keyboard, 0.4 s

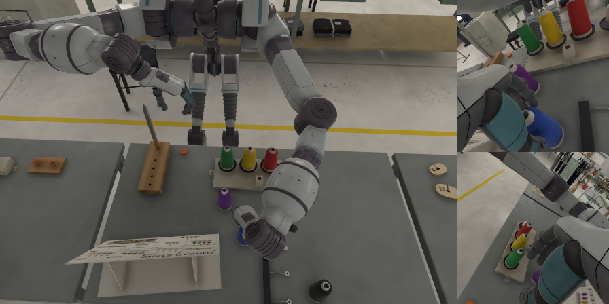R -181 725 708, 0 100 1, 99 0 -14, 54, tips 21 21 154, 34 95 155, 9 95 154. L 68 991 374, -1 100 -1, 45 0 -89, 56, tips 21 -20 153, 34 -96 154, 9 -96 154. Base. Camera 1850, 0 81 58, 100 0 0

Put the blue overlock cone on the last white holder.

R> x1 L> f1
